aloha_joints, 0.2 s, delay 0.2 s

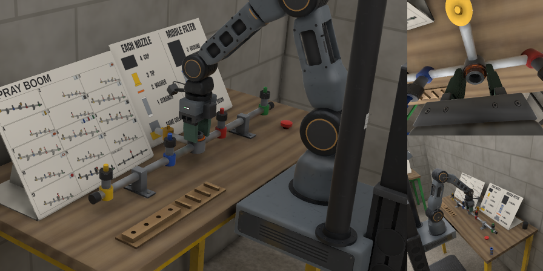R joints -6 12 125 0 43 6, 414 35 77, -1 -1 -100, 0 -100 1, 43. Torso joints 465. Base. Camera -529 1365 798, 52 -75 -41, -81 -59 5
[-0.100, 0.215, 2.180, -0.007, 0.756, 0.101, 0.45, 0.465, 0.000, 0.000, 0.000]

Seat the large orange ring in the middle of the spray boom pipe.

[-0.101, 0.218, 2.181, -0.010, 0.750, 0.105, 0.61, 0.465, 0.000, 0.000, 0.000]
